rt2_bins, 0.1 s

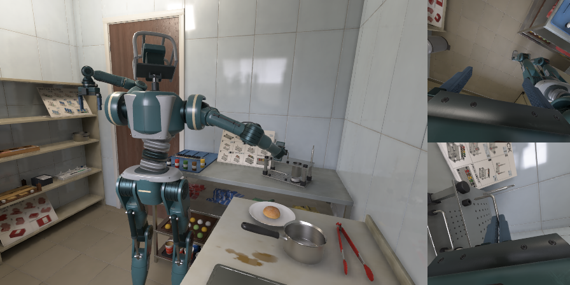R 322 -683 199, 96 -20 -18, 16 -11 98, 4. L 154 472 425, 0 0 -100, 0 -100 0, 110. Base. Camera -1005 -458 519, 97 14 -22, 15 -99 3

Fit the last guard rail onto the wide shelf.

0 128 128 126 127 128 128 255 128 128 128 128 128 128 0 128 128 128
